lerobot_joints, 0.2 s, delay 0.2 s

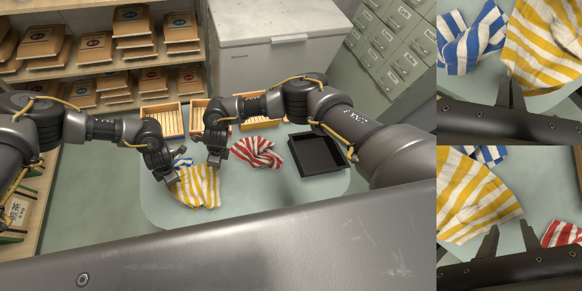R joints 64 7 -105 79 -67 -22 93, 448 -68 66, 0 0 -100, 92 -39 0, 40. L joints 71 12 -121 93 -56 -20 105, 410 116 64, 0 0 -100, -91 -42 0, 3. Torso joints 930. Camera 115 -11 808, 48 -9 -87, -18 -98 0
{"right_j1.pos": 64.0, "right_j2.pos": 7.5, "right_j3.pos": -104.6, "right_j4.pos": 78.8, "right_j5.pos": -67.2, "right_j6.pos": -21.7, "right_j7.pos": 93.2, "right_grip.pos": 36, "left_j1.pos": 71.0, "left_j2.pos": 12.0, "left_j3.pos": -121.0, "left_j4.pos": 93.1, "left_j5.pos": -55.7, "left_j6.pos": -20.3, "left_j7.pos": 104.8, "left_grip.pos": 2, "t1.pos": 930.1}

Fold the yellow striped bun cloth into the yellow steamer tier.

{"right_j1.pos": 62.1, "right_j2.pos": 4.9, "right_j3.pos": -106.9, "right_j4.pos": 71.7, "right_j5.pos": -63.0, "right_j6.pos": -20.4, "right_j7.pos": 90.6, "right_grip.pos": 36, "left_j1.pos": 70.9, "left_j2.pos": 11.9, "left_j3.pos": -121.0, "left_j4.pos": 92.9, "left_j5.pos": -55.6, "left_j6.pos": -20.2, "left_j7.pos": 104.7, "left_grip.pos": 0, "t1.pos": 931.0}
